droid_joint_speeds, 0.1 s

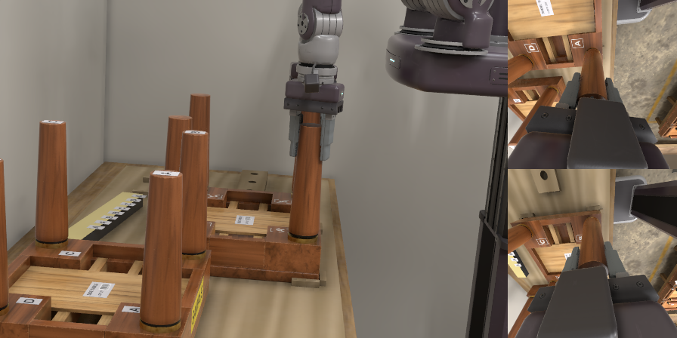R joints -34 23 39 110 2 9 118, 302 -21 1094, 0 0 -100, -100 -9 0, 45. L joints 19 25 33 122 -80 0 -45, 301 273 1091, 0 0 -100, -96 27 0, 45. Torso joints 964. Base. Camera 329 1748 1391, 5 -97 -22, -100 -6 6

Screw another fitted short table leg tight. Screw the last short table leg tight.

[-0.02, -0.16, 0.33, -0.27, -0.13, 0.12, 2.23, 0.68, 0.00, 0.08, -0.05, 0.01, -1.02, 0.02, -1.03, 0.68, 0.009, 0.000, 0.000, 0.00]
